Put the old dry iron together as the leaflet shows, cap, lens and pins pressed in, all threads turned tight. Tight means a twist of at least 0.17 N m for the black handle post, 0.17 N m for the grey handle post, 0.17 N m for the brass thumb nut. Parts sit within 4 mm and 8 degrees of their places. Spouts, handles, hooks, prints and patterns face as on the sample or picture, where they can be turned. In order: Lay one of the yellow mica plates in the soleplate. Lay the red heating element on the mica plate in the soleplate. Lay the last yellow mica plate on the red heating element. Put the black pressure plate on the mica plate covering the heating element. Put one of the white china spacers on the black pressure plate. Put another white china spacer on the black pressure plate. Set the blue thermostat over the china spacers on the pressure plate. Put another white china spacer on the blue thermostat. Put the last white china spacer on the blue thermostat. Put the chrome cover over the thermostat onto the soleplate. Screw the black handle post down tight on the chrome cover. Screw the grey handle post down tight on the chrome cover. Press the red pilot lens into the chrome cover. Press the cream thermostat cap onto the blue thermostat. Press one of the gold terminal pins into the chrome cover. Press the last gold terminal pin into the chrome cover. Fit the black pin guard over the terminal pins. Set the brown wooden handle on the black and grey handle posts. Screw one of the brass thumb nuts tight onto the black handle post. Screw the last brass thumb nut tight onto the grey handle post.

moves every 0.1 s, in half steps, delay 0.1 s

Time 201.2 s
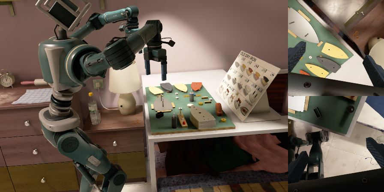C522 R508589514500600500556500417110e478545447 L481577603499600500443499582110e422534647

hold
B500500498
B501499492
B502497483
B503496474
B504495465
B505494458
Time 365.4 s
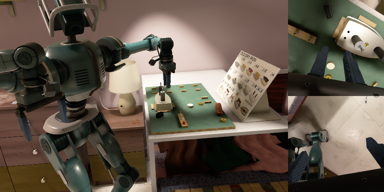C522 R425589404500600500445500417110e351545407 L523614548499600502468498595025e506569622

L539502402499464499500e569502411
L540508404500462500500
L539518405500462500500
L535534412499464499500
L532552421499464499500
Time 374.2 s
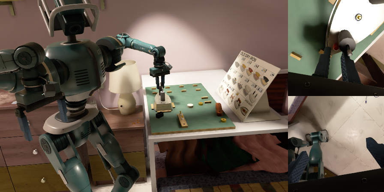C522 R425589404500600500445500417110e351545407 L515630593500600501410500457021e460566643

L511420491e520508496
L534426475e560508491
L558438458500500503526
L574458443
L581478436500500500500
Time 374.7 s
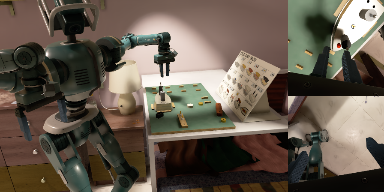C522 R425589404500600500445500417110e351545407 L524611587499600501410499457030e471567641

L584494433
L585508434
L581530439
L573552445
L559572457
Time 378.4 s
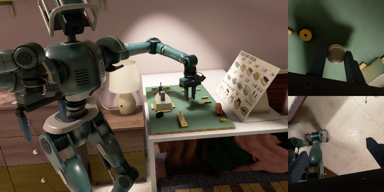C522 R425589404500600500445500417110e351545407 L554638564499600501410500457032e508573620

L466402510
L453410516
L433430522
L416454526
L405484529e435494544
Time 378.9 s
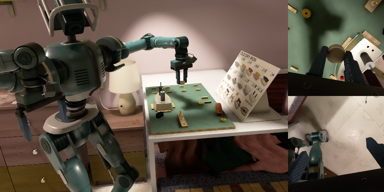C522 R425589404500600500445500417110e351545407 L541615567500600501410500456032e500568627

L404510531e427500544
L412540528e427498538
L424562523e432492530
L448574515e455494519
L472574507
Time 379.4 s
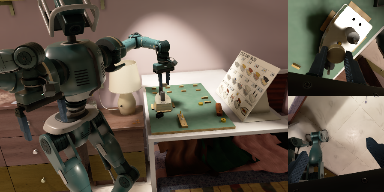C522 R425589404500600500445500417110e351545407 L518623575499600501410500456032e481566638

L490556502
L496536502
L500516500
hold
L500500500
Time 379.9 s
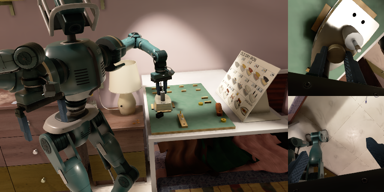C522 R425589404500600500445500417110e351545407 L516634575499600501410500457032e479565638

hold
L500500500
L500504500
L500510500
L501514499
L501514499
L500514500500498500500
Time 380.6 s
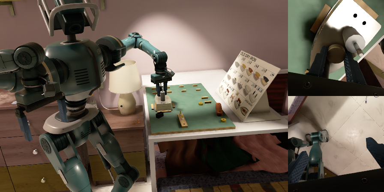C522 R425589404500600500445500417110e351545407 L516636575499600501410500456032e480565638

L499512501
L500506500
hold
L500500500
hold
L500500500500500500510
L500500500500500500509
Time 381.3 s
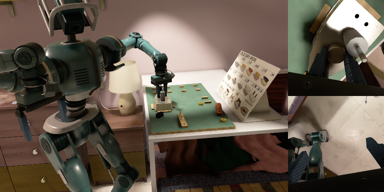C522 R425589404500600500445500417110e351545407 L516638575499600501410500456032e481565638

hold
hold
hold
L500494500
L500486500
L500482500
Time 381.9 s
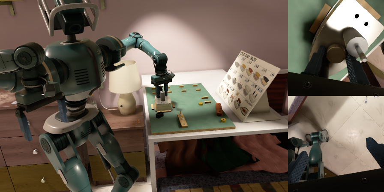C522 R425589404500600500445500417110e351545407 L516638575499600501410500456041e481565638

L500484500500498500500
L500490500
hold
hold
hold
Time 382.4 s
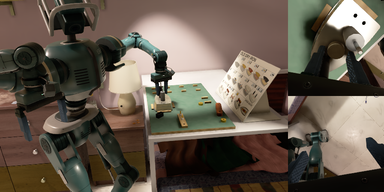C522 R425589404500600500445500417110e351545407 L516635575499600501411500455041e480565638

L500500500500500500475
hold
hold
hold
hold
hold
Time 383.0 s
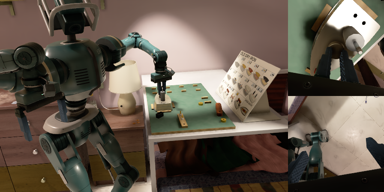C522 R425589404500600500445500417110e351545407 L516635575499600501411500455016e480565638

L500504500
L500510500
L500516500
L500518500
L501526501
L501532501
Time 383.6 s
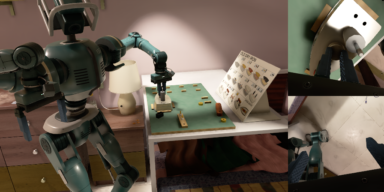C522 R425589404500600500445500417110e351545407 L516636575500600501411500455016e480565638

L500532500
hold
hold
L499520501
L500504500
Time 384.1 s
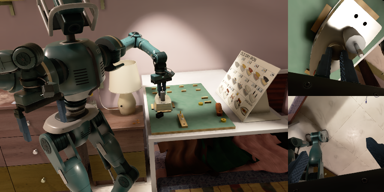C522 R425589404500600500445500417110e351545407 L516636575500600501411501455016e480565638

L500474500
L503436497e489508506
L505408486
L513402471500500500503
L526414448
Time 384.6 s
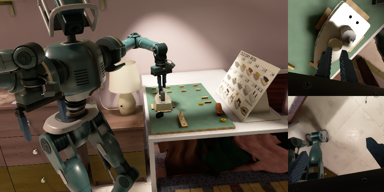C522 R425588404500600500445500417110e351545407 L517622573499600501411500455017e480566638

L537432428
L545458413
L547482405
L549506403
L549526406
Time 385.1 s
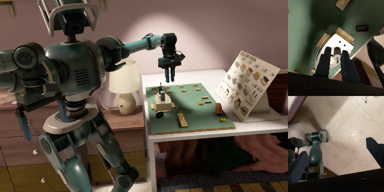C522 R425588404500600500445500417110e351545407 L528609552499600501411500455019e504567624

L542552419
L533574435
L522586458
L513582477
L505564491
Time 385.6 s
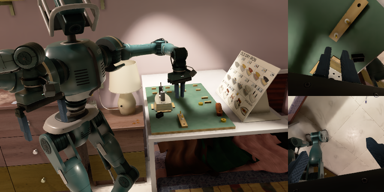C522 R425589404500600500445500417110e351545407 L537626534499600502411500455019e519573606

L501540499
L501518501
L501506501
hold
L500500500500498500500
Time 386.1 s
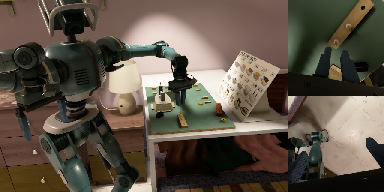C522 R425588404500600500445500417110e351545407 L538634534499600501411500455019e519576606

hold
hold
L500506500e501494499
L500514500
L500528500
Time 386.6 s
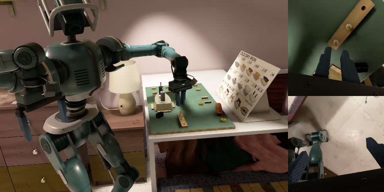C522 R425589404500600500445500417110e351545407 L538635534499600501411500454019e519575605

L499540501
L500542500
L500538500
L500528500
L500520500
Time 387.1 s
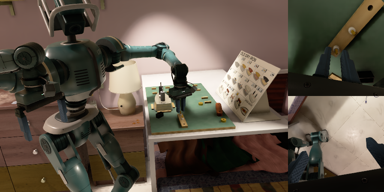C522 R425588404500600500445500417110e351545407 L537644534499600502411500454019e520578605

hold
hold
hold
L500500500500500500481
hold
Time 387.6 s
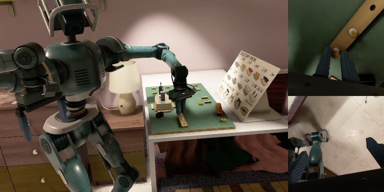C522 R425589404500600500445500417110e351545407 L537646534499600501411500454019e520579605

hold
hold
hold
hold
L499494499
L499484499
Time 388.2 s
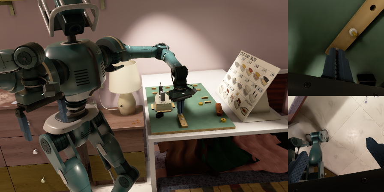C522 R425589404500600500445500417110e351545407 L537646534499600502411500454004e520579605

L499466501
L497446506
L489430515
L479422529
L465434550
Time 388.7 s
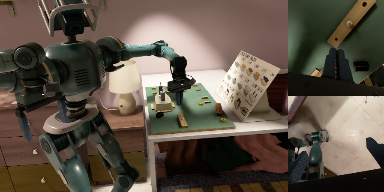C522 R425589404500600500445500417110e351545407 L536633536499600501411500454004e518575607

L452458567
L445482577
L444496579
L453514563
L472534537
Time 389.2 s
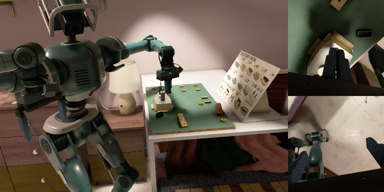C522 R425588404500600500445500417110e351545407 L523625554500600501411500454004e504570624

L488542516
L497534506
L501522501
hold
hold
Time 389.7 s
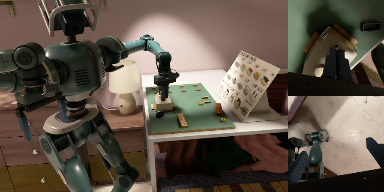C522 R425589404500600500445500417110e351545407 L520633558499600501411500454004e499569628

hold
L500504500
L499510499
L499514499
L501514499
L500516500
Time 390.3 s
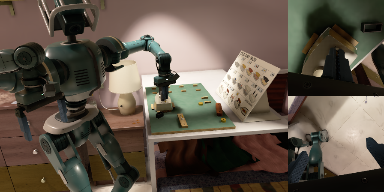C522 R425589404500600500445500417110e351545407 L520635557499600501411500454004e499569628

L500518500
L500526500
L500532500499500501500
L500536500
L499538501
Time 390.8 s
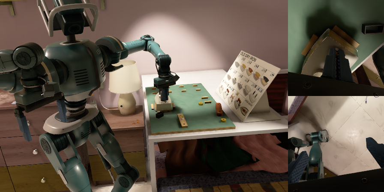C522 R425589404500600500445500417110e351545407 L520636557500600501411501454004e499569628

hold
hold
L499518501
L499506501
L499500501
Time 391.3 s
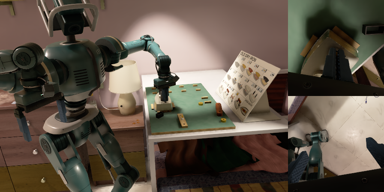C522 R425589404500600500445500417110e351545407 L520637557500600501411501454004e499569628

L499496501
hold
hold
L499496501501500501510
L499496501501500501507
hold
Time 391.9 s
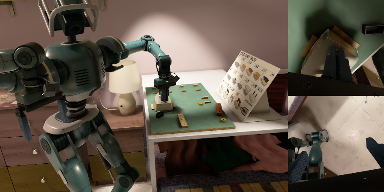C522 R425588404500600500445500417110e351545407 L520637557499600500411500454005e499569628

hold
L501494499
L500484500
L500468500
L500448500
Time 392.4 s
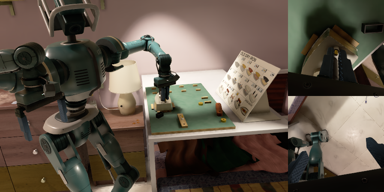C522 R425588404500600500445500417110e351545407 L520635557499600501411499454011e499569628

L504436493
L509434478
L522448455
L535470429e574510435
L543490412500500500509e580508419
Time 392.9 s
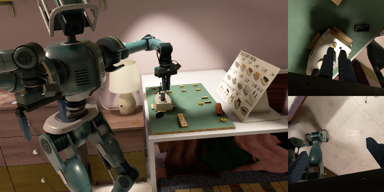C522 R425588404500600500445500417110e351545407 L522620553499600501411499454011e504569624

L547500408e573508412
L546512409e562514413
L543530412e551514419
L535548429
L525558452
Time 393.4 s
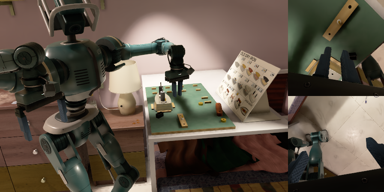C522 R425589404500600500445500417110e351545407 L535621529499600501411499454020e522572602

L513558474
L507544490
L503524497
L500510500
hold
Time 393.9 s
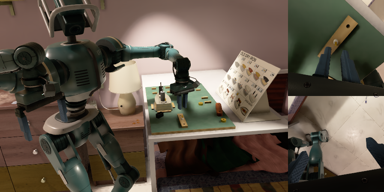C522 R425588404500600500445500417110e351545407 L538633522499600501411500454020e525576595

hold
hold
L500506500
L500514500
L501528501
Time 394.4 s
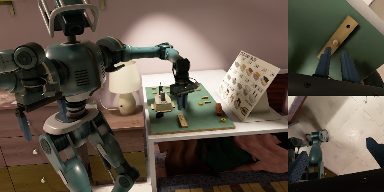C522 R425589404500600500445500417110e351545407 L538635522499600501411500454020e525577595

L501538501
L499542501
L500538500
L500528500
L500518500
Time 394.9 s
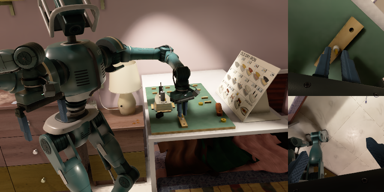C522 R425589404500600500445500417110e351545407 L538644522499600501411500454020e524580595

L500508500
hold
hold
L500500500500498500480
hold
hold
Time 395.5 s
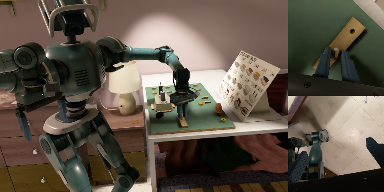C522 R425589404500600500445500417110e351545407 L538646522499600501411500454015e524581594

hold
hold
hold
L500494500
L500484500
L499464501500502500500
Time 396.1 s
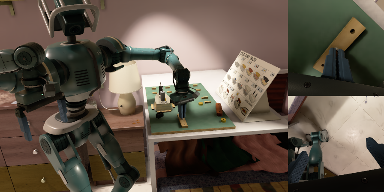C522 R425589404500600500445500417110e351545407 L538646522499600501412500453004e524581594

L495442506500504500500
L488426519500508500500
L476422538500510500500
L463434558500510500500
L452454573501508501500
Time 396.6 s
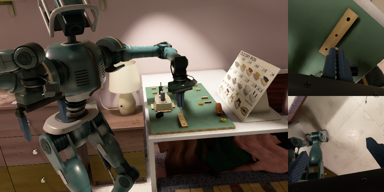C522 R425589404500600500445500417110e351545407 L535630526500600501409500458004e523575600

L445476583501508501500
L443492589501510501500
L444500587500510500500
L445504583500510500500
L456518565501508501500
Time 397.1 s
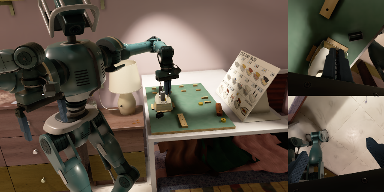C522 R425589404500600500445500417110e351545407 L521623548500600500406500466004e507571621

L476538538
L492546514
L497538503
L500524500
hold
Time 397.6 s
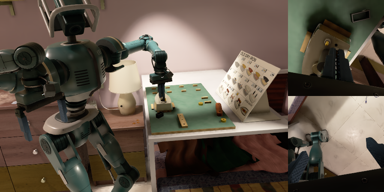C522 R425589404500600500445500417110e351545407 L515631557499600501405500469004e497569629

hold
hold
L500504500
L500510500
L501514499
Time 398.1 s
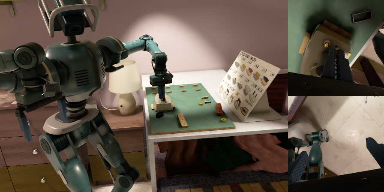C522 R425589404500600500445500417110e351545407 L515633557499600501405500469004e498569629

L501514499
L500516500
L499518501
L500526500
L500530500
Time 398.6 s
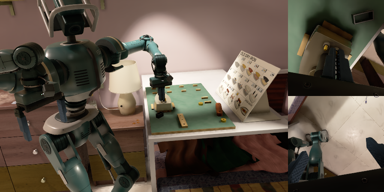C522 R425589404500600500445500417110e351545407 L515636557500600501405500469004e498569629

L500534500
L500536503
hold
hold
hold
L500516503
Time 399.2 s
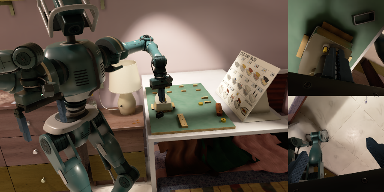C522 R425589404500600500445500417110e351545407 L515637557500600501405501469004e498569629

L500506503
L500500503
L500496503
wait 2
L501496501500500500510
L500496503500500500506
